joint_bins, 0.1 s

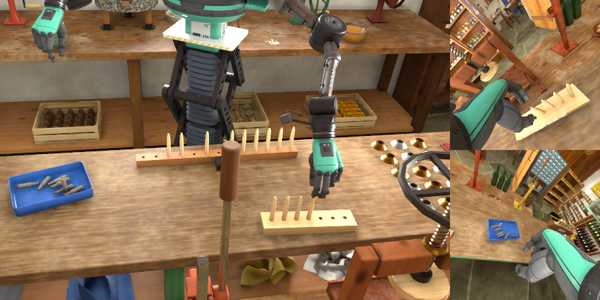R joints 35 57 -21 115 55 -83 25, 491 -277 329, 0 0 -100, 99 14 0, 19, tips 15 23 125, 15 70 125, 6 44 74, -10 41 66, -21 39 59. L joints 44 64 -51 63 57 -45 30, 544 565 142, -2 0 -100, -89 -45 1, 30, tips 15 -24 124, 24 -69 125, 6 -70 125, -10 -40 66, -21 -39 60. Torso joints 385. Base. Camera 1486 614 913, -77 -25 -59, -35 93 6

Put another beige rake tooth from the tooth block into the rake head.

128 128 128 128 128 128 128 48 128 128 128 128 128 128 128 128 128 128 128 128 128 128 128 127 124 128 123 127 131 127 78 128 128 128 128 129 128 128 129 128 128 128 128 128 128 128 128 128 128 128
